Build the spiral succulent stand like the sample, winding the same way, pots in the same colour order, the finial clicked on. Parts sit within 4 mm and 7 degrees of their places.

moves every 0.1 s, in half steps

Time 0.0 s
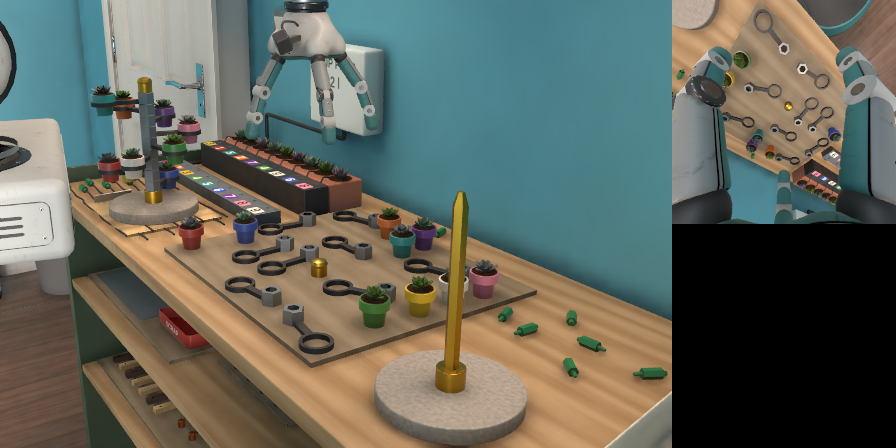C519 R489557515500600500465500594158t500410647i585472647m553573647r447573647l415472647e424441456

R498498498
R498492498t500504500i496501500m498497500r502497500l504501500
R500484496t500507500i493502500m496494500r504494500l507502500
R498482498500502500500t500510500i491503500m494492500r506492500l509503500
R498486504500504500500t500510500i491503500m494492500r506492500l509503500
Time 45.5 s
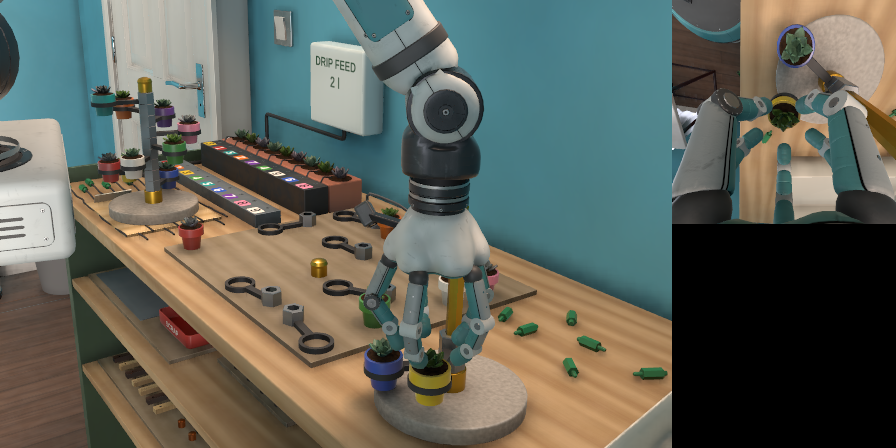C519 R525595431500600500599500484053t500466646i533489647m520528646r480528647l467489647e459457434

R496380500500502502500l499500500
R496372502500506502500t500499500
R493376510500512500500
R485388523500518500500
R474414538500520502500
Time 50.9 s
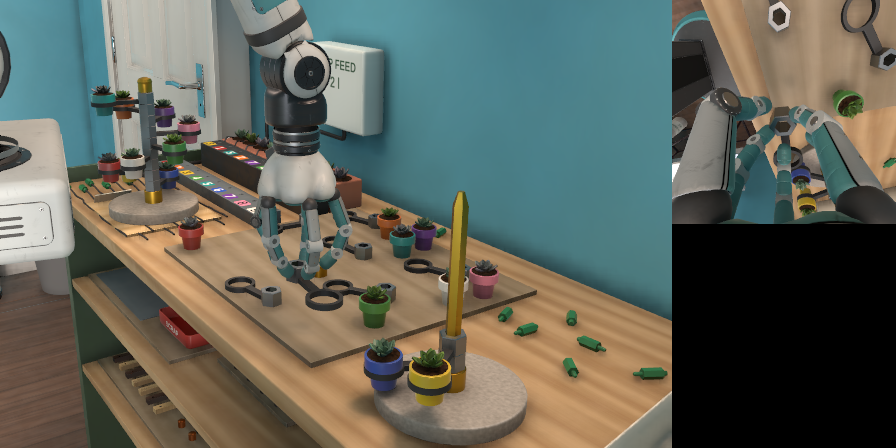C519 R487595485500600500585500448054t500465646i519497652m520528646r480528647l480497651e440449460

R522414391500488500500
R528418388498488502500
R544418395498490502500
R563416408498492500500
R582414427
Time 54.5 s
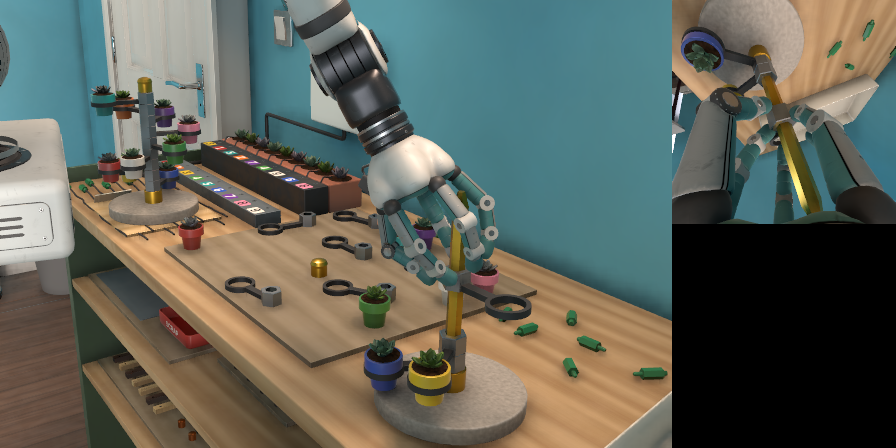C519 R532585450548584476576446463054t500465646i520496652m521528646r480528647l481496651e446449449

R498566498
R500552498
R498530498
R498512498
hold
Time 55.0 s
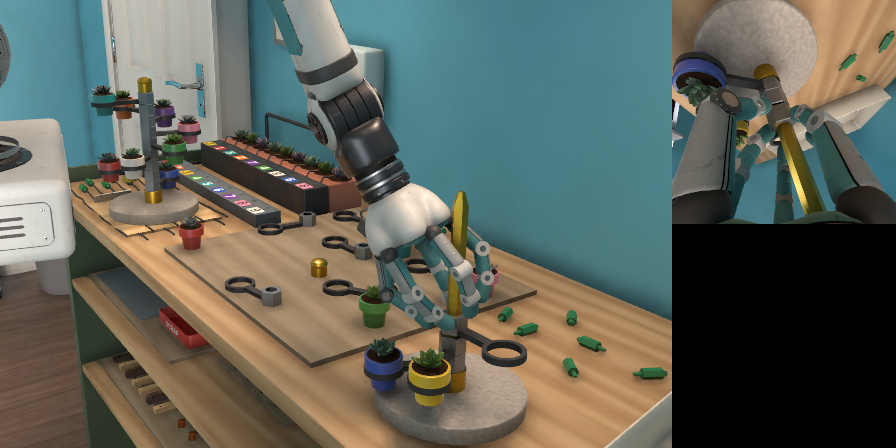C519 R532597450549584476576446464054t500465646i520496652m521528646r480528647l481496651e455455452

hold
Ri486501494l515502494
R500500498i494501498l506501498
Ri501500500l500500499
Rt500499500m501501500r499501500l500500499
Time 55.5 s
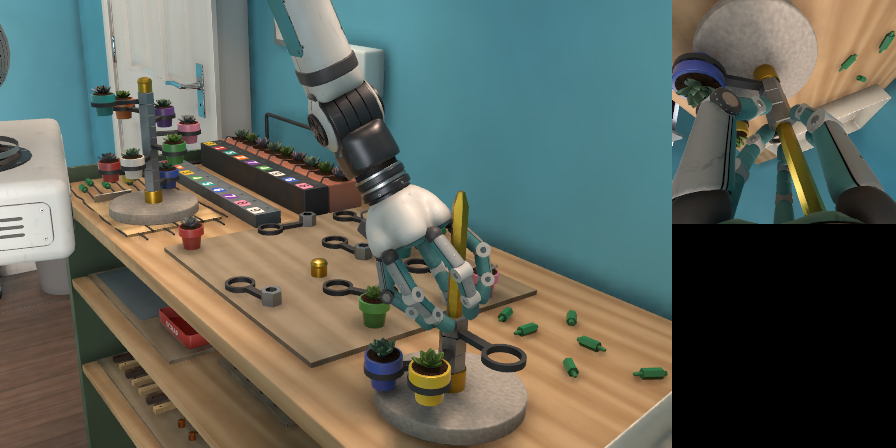C519 R533598450549584476576446463054t500465646i521496652m521528646r480528647l480496652e455455452

Rt500498500l500500499
Rt500498500i500500499m501502500r499502500l499500500
R498498498t500497500i502499499m502503500r498503500l498499500
R490490501t500496500i503498498m503504500r497504500l497498498
R476474507i501498497m502502500r498502500l498498497
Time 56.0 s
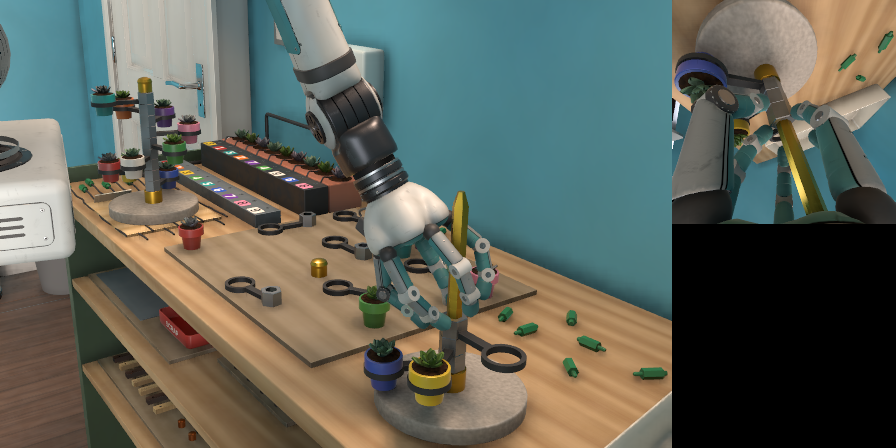C519 R532597450549584476576446464061t500461646i523495651m523531646r478531647l478495651e454455452

R455454519t500499500i501498497r500499500l498498497
R432434534t500501500i503498497m499499500r501498500l496498498
R413428549t500502500i506497498m499498500r502498500l494497498
R406436565t500503500i508497499m498498500r502498500l492497499
R404454580i508497500m498498501r502498500l492497500
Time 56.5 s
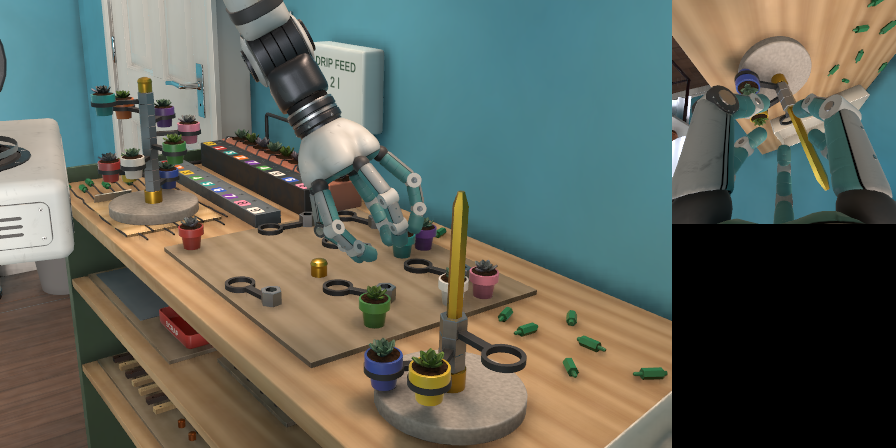C519 R511580464549584476575445464059t500462646i529491647m522531646r479530647l471491647e432443452

R407474589500498504500t500503500m498498500
R411492597500494508500l497499500
R418508603499490514500
R422518607499486518500
R426524608499482520500t500501500m500499500
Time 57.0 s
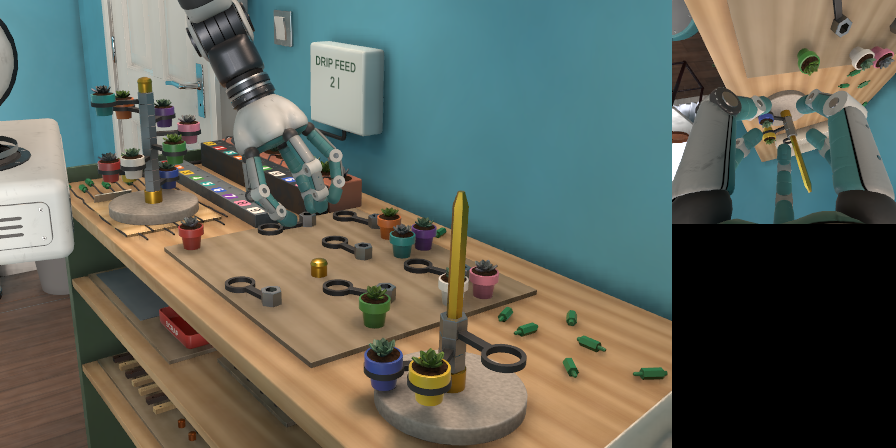C519 R487580492543588479583453471055t500464646i533489647m521529646r480528647l467489647e422442459

R428526608499478522500
R428530606501476524500
R428530606503476526500
R428530608503474526500
R430530610503474526500
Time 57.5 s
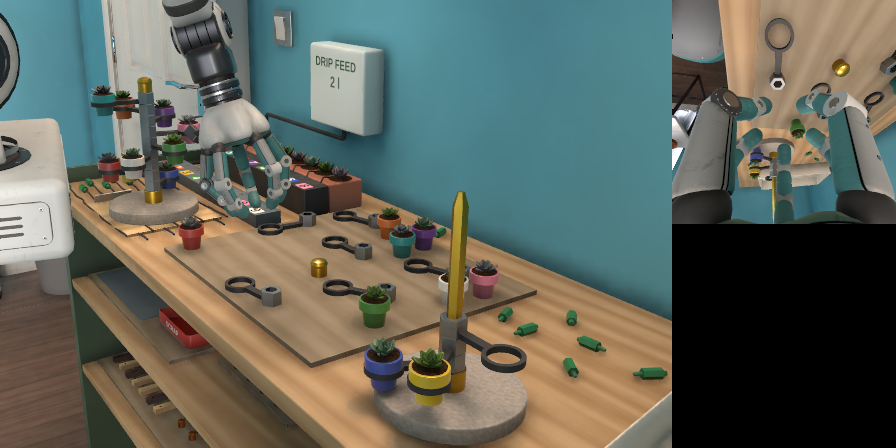C519 R469587518528595486595470489054t500465646i533489647m521528646r480528647l466489647e422447473

R430530608503474526500
R430530608505474524500
R428530608507474522500
R428530606507476522500
R428532606507476520500
